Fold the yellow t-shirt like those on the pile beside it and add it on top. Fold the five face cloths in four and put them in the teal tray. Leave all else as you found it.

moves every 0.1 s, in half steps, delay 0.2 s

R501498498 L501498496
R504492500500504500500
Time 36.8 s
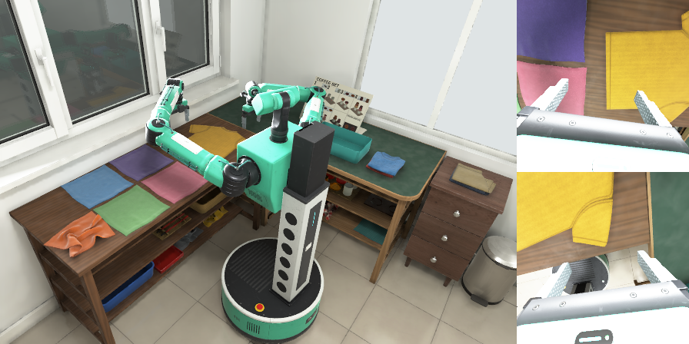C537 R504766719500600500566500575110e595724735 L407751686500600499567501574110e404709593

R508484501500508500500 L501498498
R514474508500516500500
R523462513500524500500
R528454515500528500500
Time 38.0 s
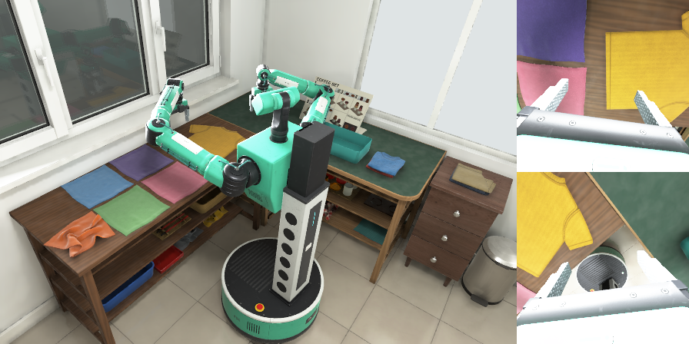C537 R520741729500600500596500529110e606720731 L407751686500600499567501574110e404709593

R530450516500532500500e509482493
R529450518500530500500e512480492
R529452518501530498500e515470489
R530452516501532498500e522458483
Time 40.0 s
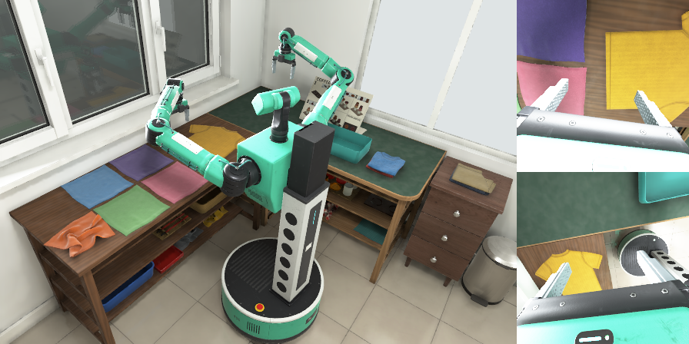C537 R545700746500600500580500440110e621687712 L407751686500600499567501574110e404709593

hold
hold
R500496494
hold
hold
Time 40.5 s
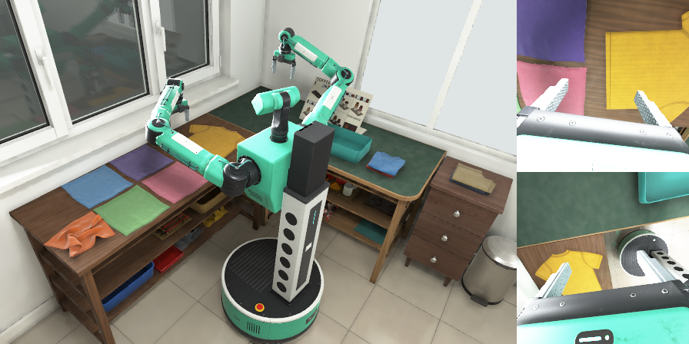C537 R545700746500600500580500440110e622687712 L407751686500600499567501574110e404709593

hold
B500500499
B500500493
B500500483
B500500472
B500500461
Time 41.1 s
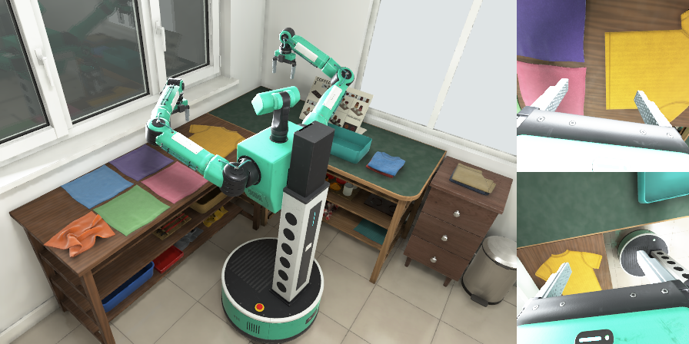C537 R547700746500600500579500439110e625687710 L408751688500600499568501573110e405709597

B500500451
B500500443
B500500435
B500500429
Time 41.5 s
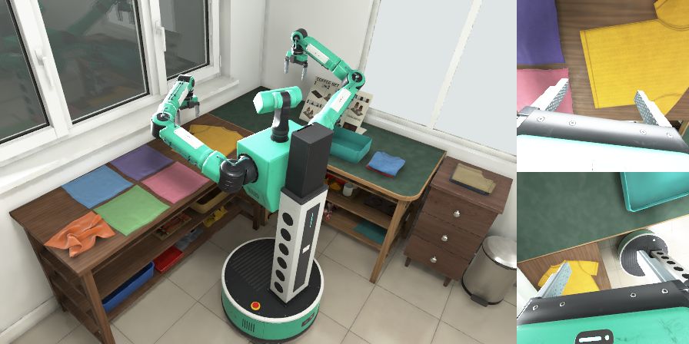C537 R569700744500600500571500429110e643687698 L423751705500600499577501564110e408709616

B500500425
B500500423
B500500422
B500500422
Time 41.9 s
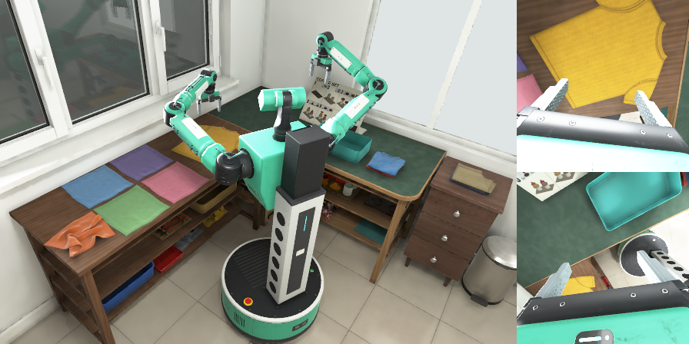C537 R604700735500600500554500416110e666687673 L453751728499600499589501545110e420709645

B500500425
B500500430
L497498497 B500500437
B500500445
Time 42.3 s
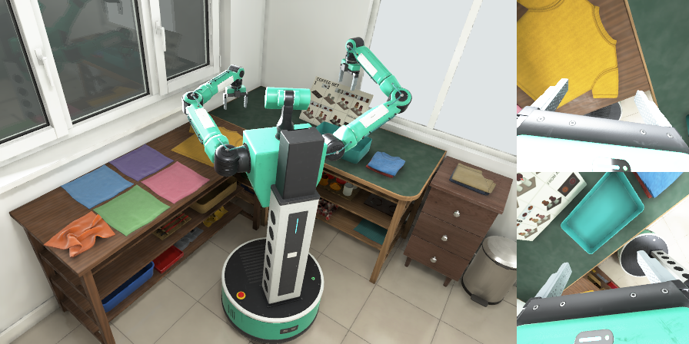C537 R641700714500600500531500405110e684687643 L494751746499600500598501521110e438709672

B500500453
B500500463
B500500474
B500500486
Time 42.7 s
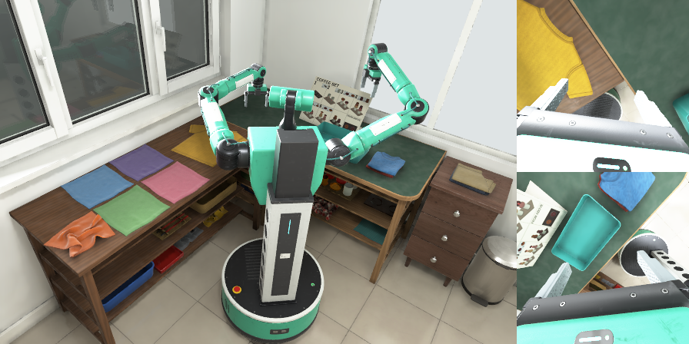C537 R658700700500600500518500402110e691687622 L516751751499600500600501508110e452709686

hold
hold
hold
hold
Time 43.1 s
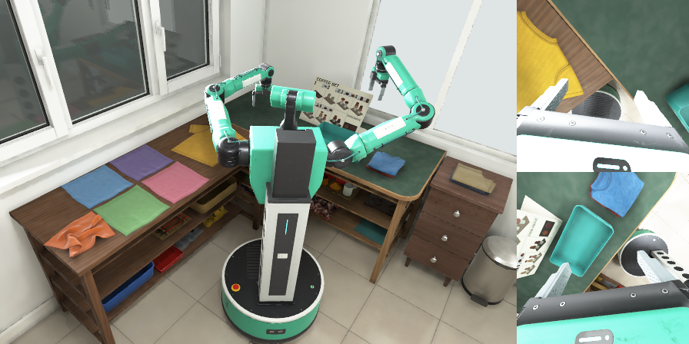C537 R662700696500600500514500401110e692687618 L522751752499600500600501505110e455709688

hold
B501499505
B502498514
B504496525
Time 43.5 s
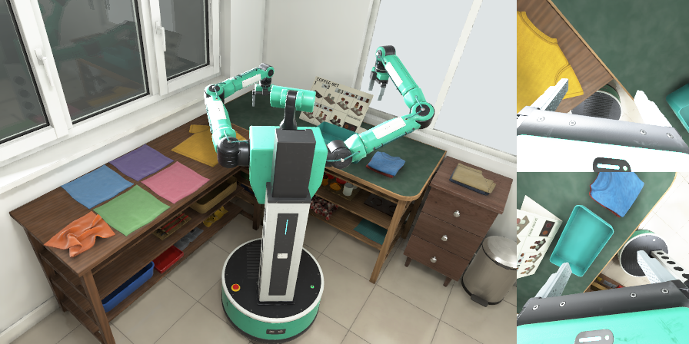C537 R662700696500600500514500401110e692687619 L522751752499600500600501505110e454709688

B506495536
B507493546
B508492555
B510491563
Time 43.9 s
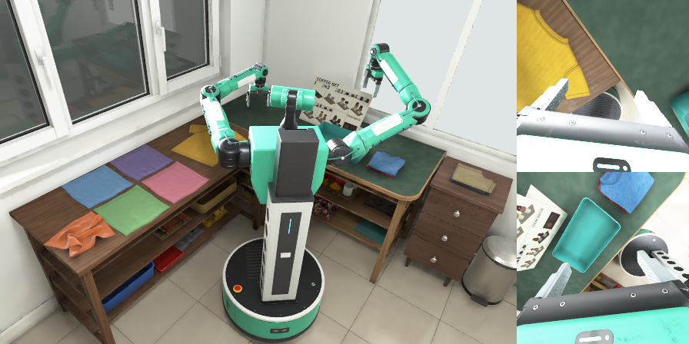C537 R651700711500600500525500403110e690687637 L506751751499600500599501515110e446709681

B511491569
B512490574
B513489577
B513489578
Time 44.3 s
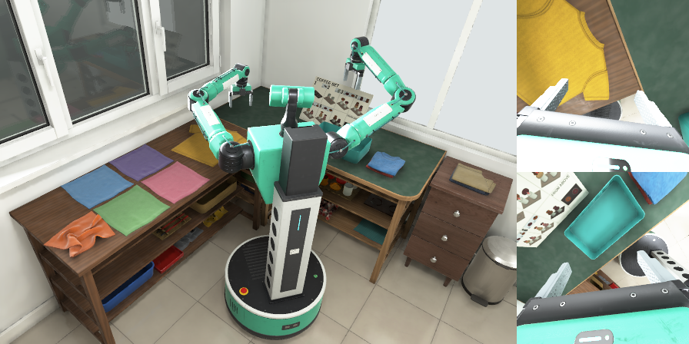C537 R630700732500600500541500409110e678687670 L480751746499600500595501532110e431709663

B512489578
B512489577
B512490573
B511491568
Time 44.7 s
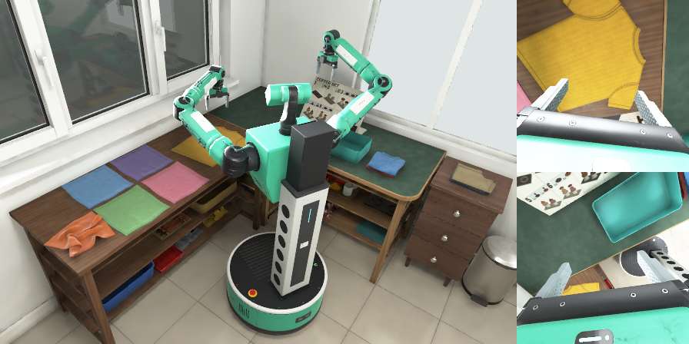C537 R596700754500600500562500421110e658687705 L447751733499600499584501554110e418709640

B510491561
B509492554
B507494545
B505495535
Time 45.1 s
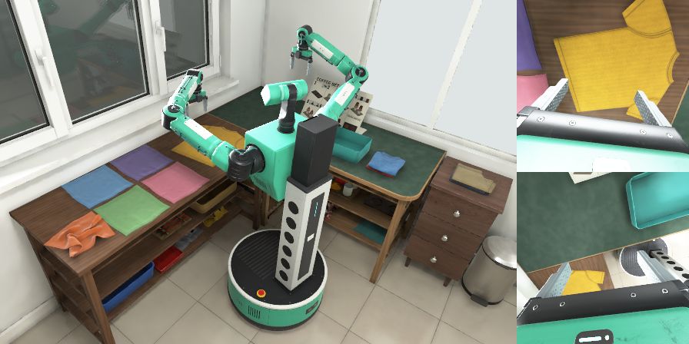C537 R561700767500600500577500436110e636687729 L420751714500600499571501571110e413709621

B503496524
B502498513
hold
hold
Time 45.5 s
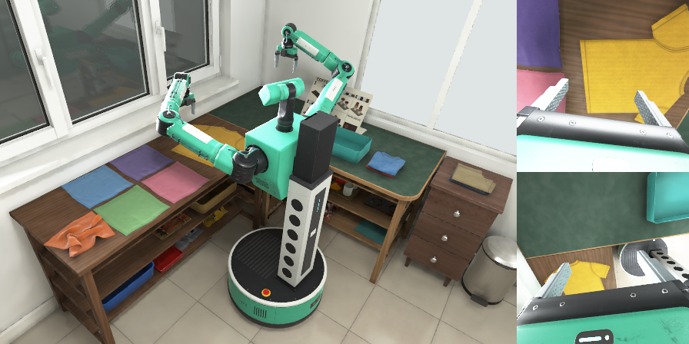C537 R548700769500600500582500443110e625687738 L411751705500600499565501576110e411709612

hold
R497504492500494500500 L506498491502500501500
R490510487502488501494 L514500486501498503494
R483520483504482500500e492520516 L521500478503498503500
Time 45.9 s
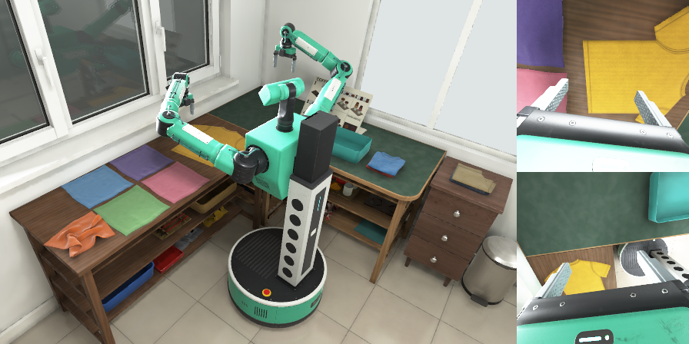C537 R547700769500600500583500444110e625687738 L412751705499600500565501576110e411709611

R478528479504476500495e489528522 L527500474505498504492
R475534475503472499500e489530522 L531502471506498507500
R474536473504470501495e490528520 L531506469506496507495
R473540470504468501500e488530521 L531508469504496506500
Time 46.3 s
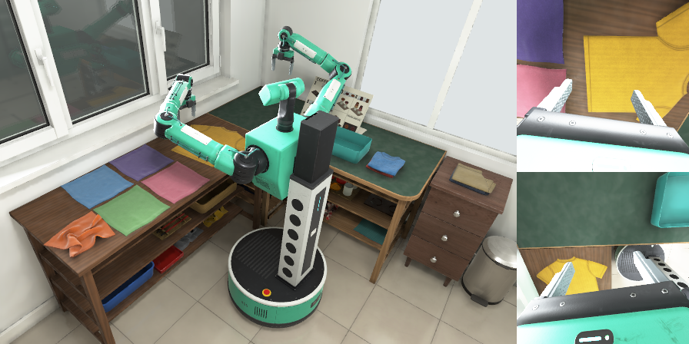C537 R543706766500600502590501457099e624693742 L416752701496600502564501577099e408708606

R471540469504468500495e488526519 L531510469504496506495
R470542471504470500500 L532512472504498506500
R471544469504470501495 L531512471504498506495
R474546468504468501500 L531514469504496506500
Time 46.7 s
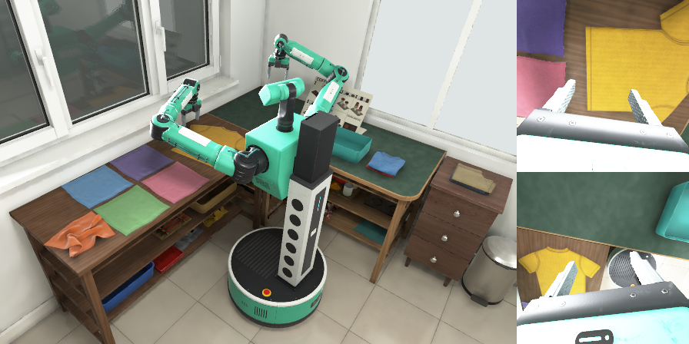C537 R537715760500600506598501479089e622698745 L423754695491599506562501579089e406708600

R474548468504468501495 L531516471506496507495
R470548467502470501500 L532518474507498505500
R470548467503470499495 L530518473504498506495
R470550467504470500500e487498506 L530520473504496506500e497498490
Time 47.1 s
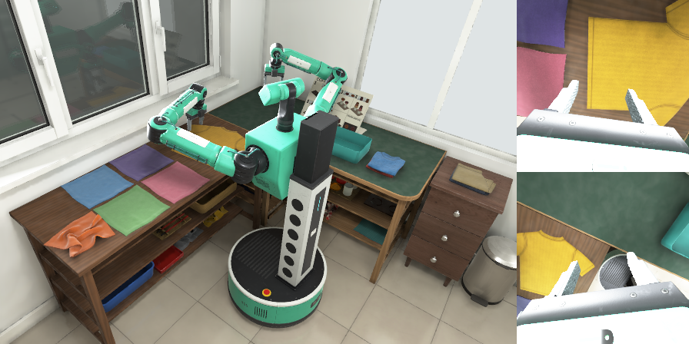C537 R531726754497600508600502503079e621701747 L430758689486598510560501580079e404709595

R470552467504470501495e487498506 L529520475504496506495
R471552465504470501500e484500507 L529520475504498506500
R471554465504468501495e479502509 L527522474506498507495
R471554465504468500500e477500510 L527522474506496507500
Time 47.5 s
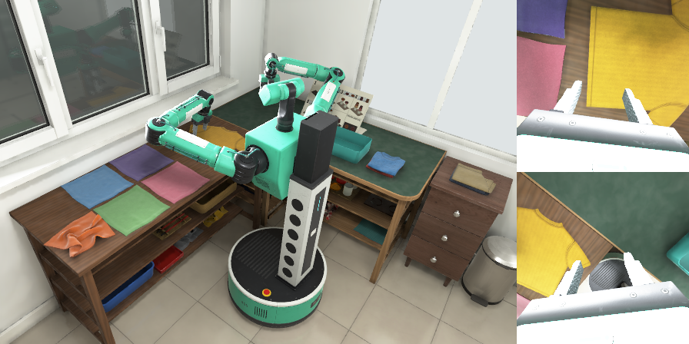C537 R525737747496599510597501526069e618701748 L436762684481597512558501582068e404709593

R471554465504470500495e474498511 L527522476504496506496
R469556464504470501500e472496511 L528524477504498506500
R469558464503470503496 L528524477506498507495
R470560460505472504500 L528526479506496507500
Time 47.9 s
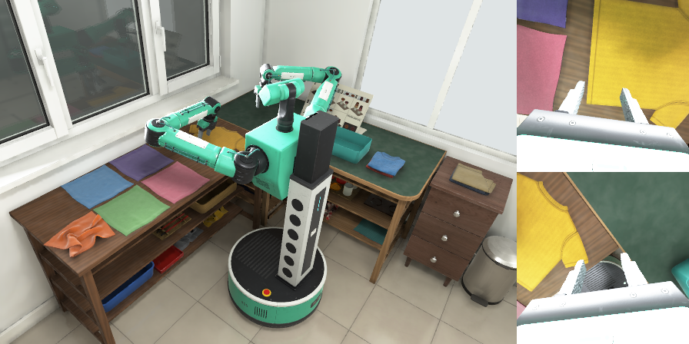C537 R517752739493599512586500550059e613700750 L443768678475595516556500583059e404709592

R473562459507472505495 L527530481505496509496
R474564456506472507500 L527534481505496509500
R476568452504472506496e461502513 L527538481505496509495
R477570450504472506500e454500512 L526542482505496509500
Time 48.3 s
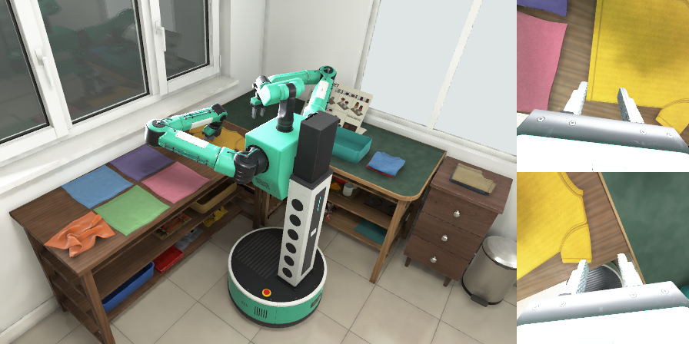C537 R511766731487598513573500568050e606701753 L449775674469593520553500585050e404711595

R477570448504474506496e450514517 L526542484505498509496
R480568451504476506500 L525542486503498508500
R481562456504478506500 L524538488504498506500
R486548464503482503500 L517530489504498506500
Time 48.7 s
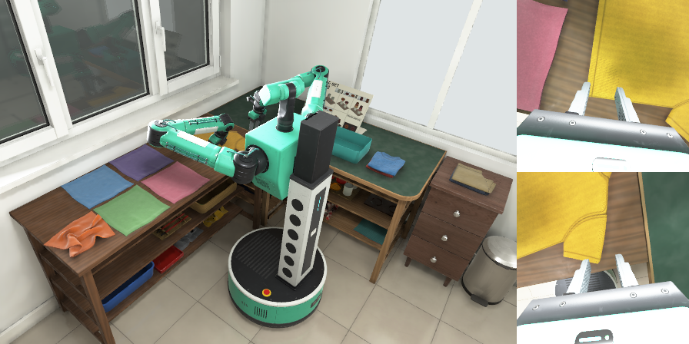C537 R506780721482597513560500580042e595703756 L453783671463590522552500586041e405715601

R491530475503488503500 L512518492503498503500e505506515
R497514486501494503500 L507508494
hold
hold
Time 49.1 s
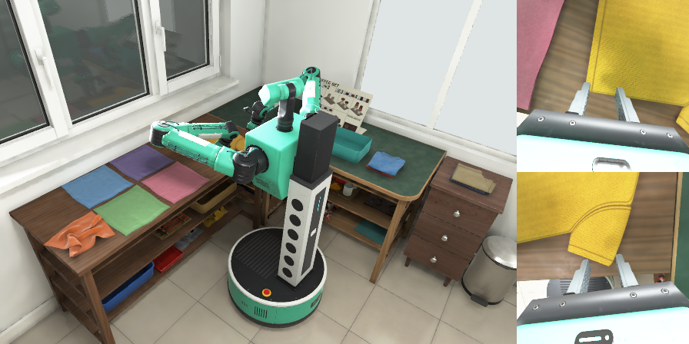C537 R504789715478597513550500586042e588705758 L457789670460588524550500586041e406717604

hold
hold
hold
R498498499 L500498496
hold
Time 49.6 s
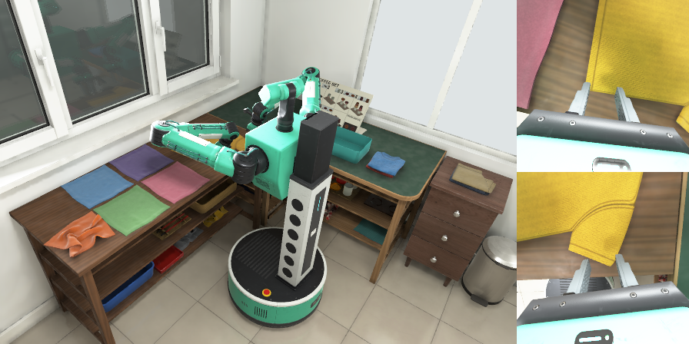C537 R504789715477597513550500586042e588706758 L457789670460588524550500586041e406717604

hold
hold
R501504498 L501504498
R499510497 L502510501
R497520497e487520506 L501520503499500502500
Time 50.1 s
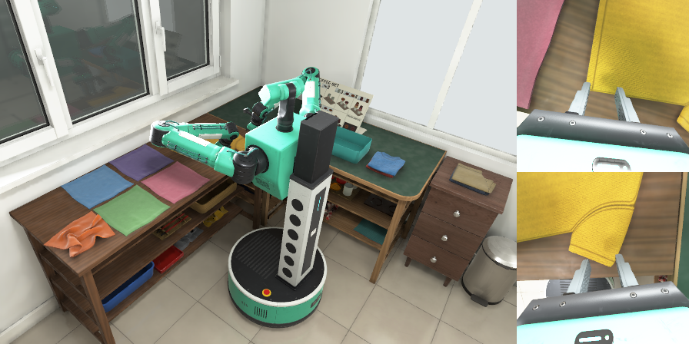C537 R503790715477597513550500586042e588706758 L457790670460588524550500586041e406718604

R496526499e488534508 L500526504
R496530499e486532508 L500528504
R499528497 L501526503
R499520497503498499500 L502522501
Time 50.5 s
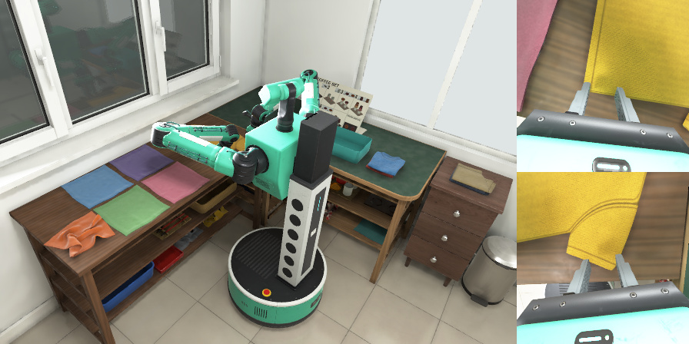C537 R502796715477597513550500586042e586711760 L457795671459588523550501586041e406721606

R499512497 L502514501
R499506497500500500500
hold
hold
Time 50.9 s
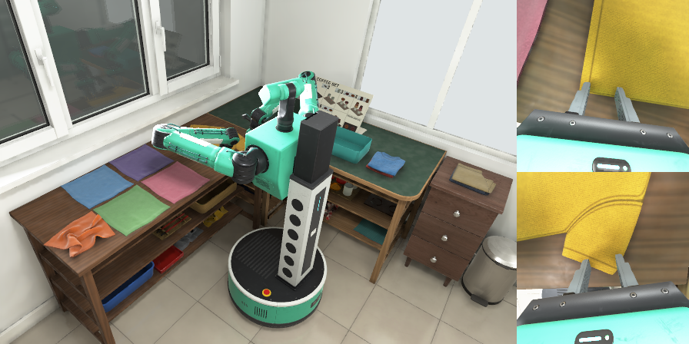C537 R502799715478597513550500587042e584713760 L457799671459588523550501586041e406724607

hold
R501500498 L499502497
R501502498 L499504497
R501504498 L501504498
R499504497 L501504498
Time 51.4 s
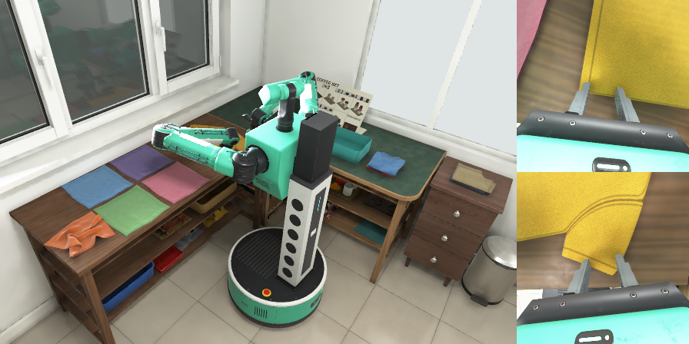C537 R502799715478597513550500587042e584713760 L457799671459588523550501586041e406724607

R499504497 L501506498
R501502496
R501502496500500500497 L501502498
R501500498
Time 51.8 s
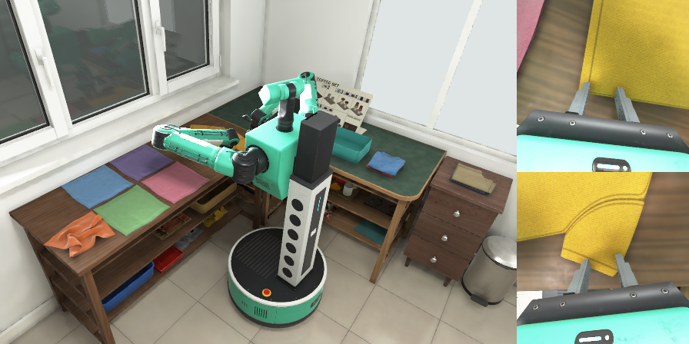C537 R502801715478597513550500587042e584714760 L457800671459588523550501586041e406725607

hold
L501498498502498501497
L501498498502498501496
L501498498500500500500
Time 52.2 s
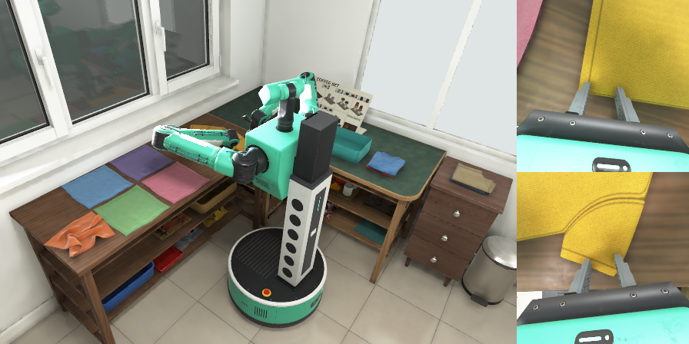C537 R502801715478597513550500587039e584714760 L457801672459588523550500587041e406725608

L499498497500500500503
hold
hold
hold
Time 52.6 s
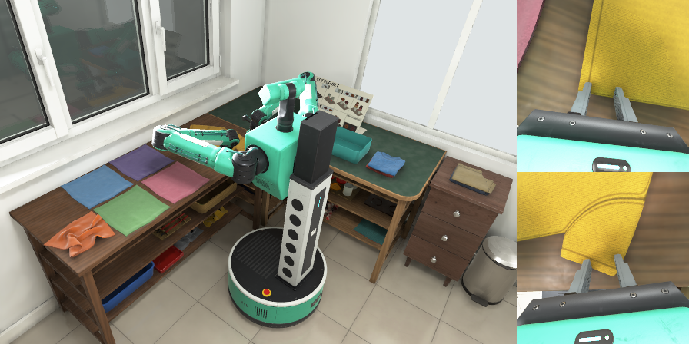C537 R502801715478597513550500587039e584714760 L457801672459588523550500587040e406725608

R501500498 L501502498
R501502498 L501504498
R501504498 L501504498
R501504498 L501506498
R501504498
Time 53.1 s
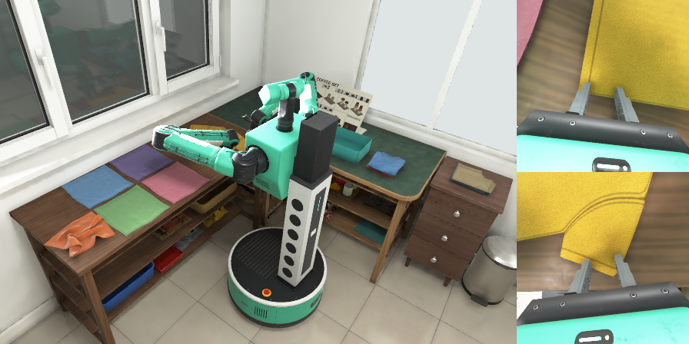C537 R502801715478597513550500587039e583714760 L457801672458588523550500587040e406726608

hold
L501504498
hold
hold
hold
R501502498
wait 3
R501502498500500500497 L501504498501500498495
hold
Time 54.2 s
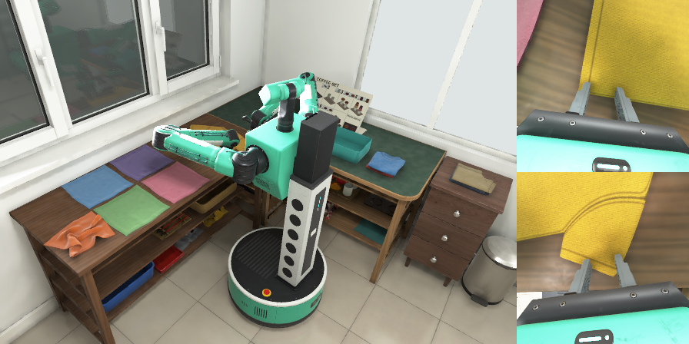C537 R502802715477597513550500587039e583714761 L457801672458588523550500587040e406726608

R500504496501500498494 L502504501500500500495
L504504501
R500502496500500500495 L503504503501500498495
L503506503
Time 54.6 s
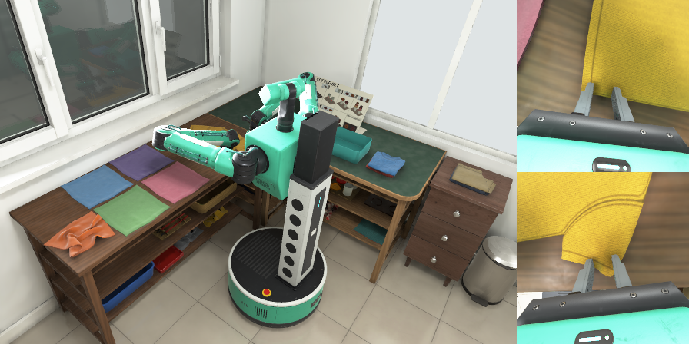C537 R502802715478597513550500587030e583714761 L457801672458588523549500587030e407726608

R499504497502500501496 L503504503498500499495
R499504497 L503504503
R500502496500500500495 L503504503500502500495
L504506501
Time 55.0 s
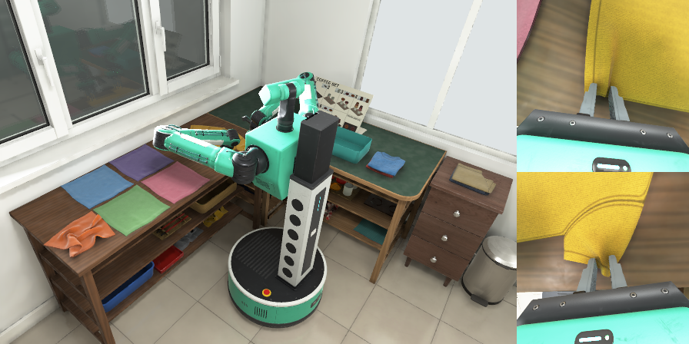C537 R502802714477596513550500587021e582714761 L458801673458588523549501587021e407726609

R499504497501500498494 L504504501501500498495
R497504497 L503504503
R498502495500500500497 L501506503500500500497
L501506503500500500500
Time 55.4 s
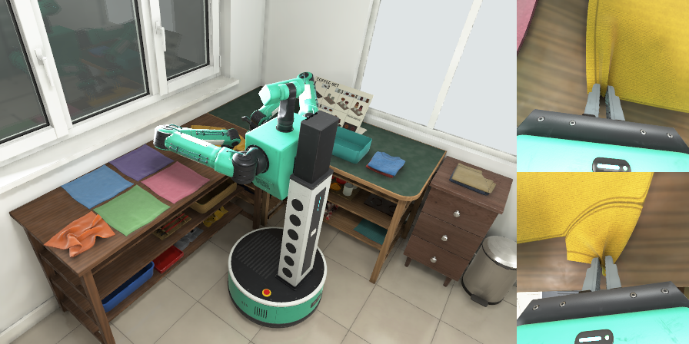C537 R502802714478597513550499587010e581714761 L458801674459588523550500587011e407726610

L503504503
R499504497 L503504503501500498495
hold
R500502496 L502506501
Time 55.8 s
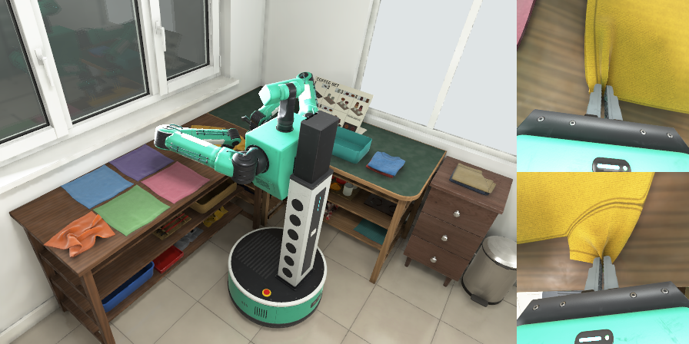C537 R501802713478597513550500587005e581714761 L459801675459588524550500587003e408726611

hold
R499504497
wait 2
R498494499499500497500 L501502498497500497500
R496486500497500497500 L500498500496500494500
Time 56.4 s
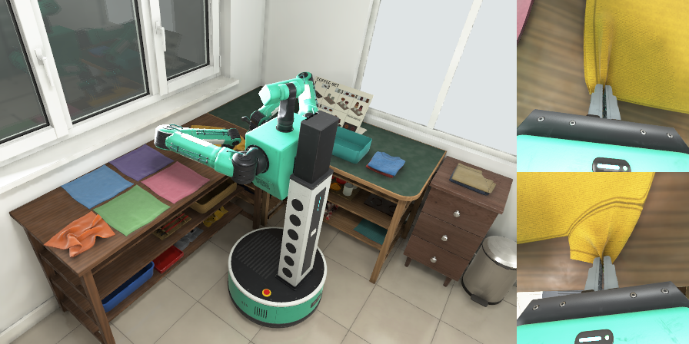C537 R501802713478597513550499587005e581714761 L459801675459588524550500587003e408726611

R492472503496500494500 L497490501494500489500
R490460503493500491500 L496482500493500484500
R485456505494500489500 L494478500491502484500
R483458506494500489500 L494478500491502484500
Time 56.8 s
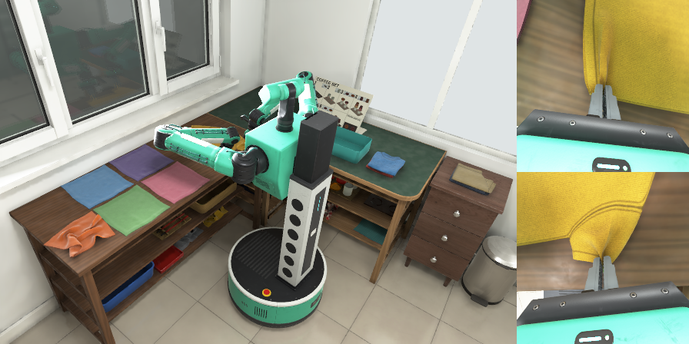C537 R500798714481598511550500587005e581711760 L459800675464591520550501587003e407726608

R479460509494500489500 L493480502491500484500
R478460513494500489500 L490482503491500484500
R474464516494500489500e475476492 L490484505491500484500
R471466514494500489500 L488484504491500484500
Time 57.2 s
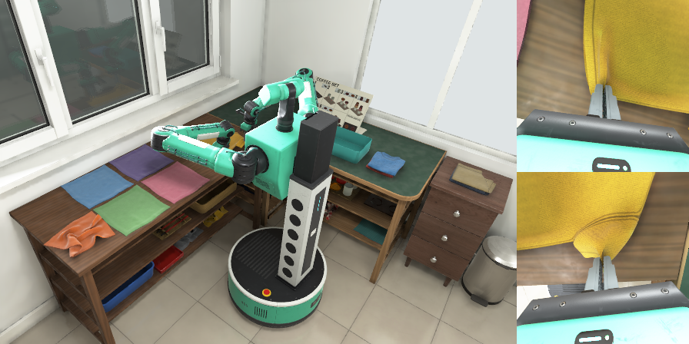C537 R495788717491599505550500587005e578706759 L457795676477597513550500586003e405725603

R468470515494500489500 L488486504491500486500
R467472517494500489500 L487486506491500486500
R467476519494500489500 L487488506491500484500e498498493
R467480519495500490500 L487490506493500484500e495502490
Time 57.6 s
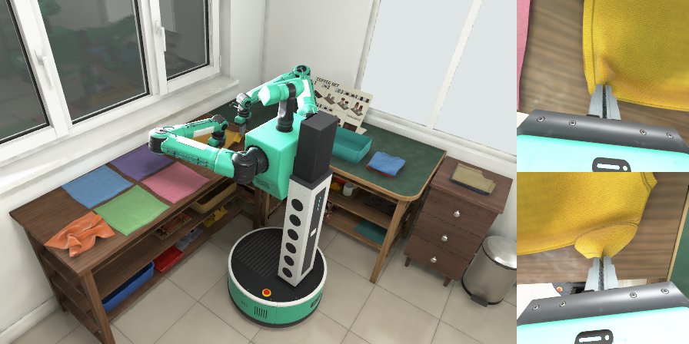C537 R489782720498600500550500587005e572703758 L454793677487599507550501586003e404725601

R464484520495500490500 L485490505492500486500
R462486520495500490500 L485492505491500486500
R462492521494500489500 L484496507491500484500
R463494522494500489500 L486496508491500484500
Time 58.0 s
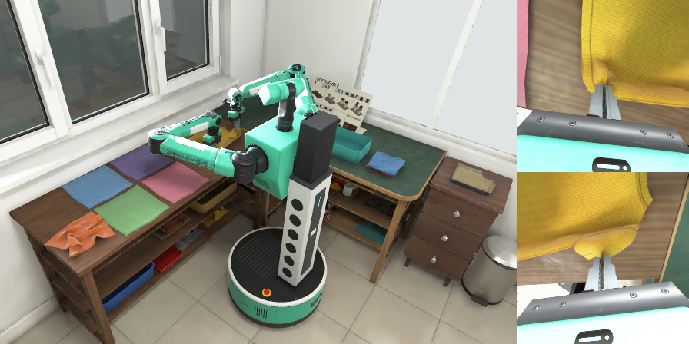C537 R482778725507600496550500587005e563702756 L451790679499600500550500586003e403726599

R463498522495500490500 L487498506491500486500
R462502521495500490500 L485500505492500486500
R462506521495500490500 L484500507493500484500
R464508520494500489500e446512485 L484502507491500484500
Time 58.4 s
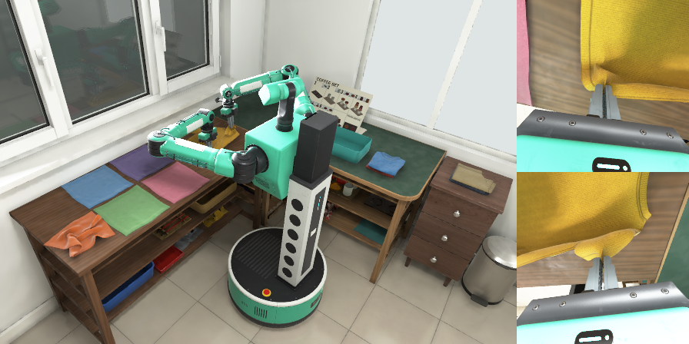C537 R473777730515598491550500587005e553704755 L448790681511599493550501586003e403729599

R464512520494500489500 L487504506491500484500
R464516520495500491500 L487506506491500484500
R467518519495500490500 L487508506491500486500
R469524518494500489500 L490508505491500486500
